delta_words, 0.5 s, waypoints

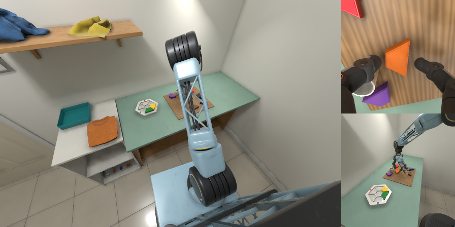R 130 679 835, 0 100 -5, 15 -5 -99, 53, tips 0 -39 176, 30 124 157, 0 37 178, -30 124 157. Camera 741, 0 75 66, 100 0 0

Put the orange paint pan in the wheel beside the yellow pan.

R left 1 down 23 near 1 close 10t500505500i500500500m500495500r500500500
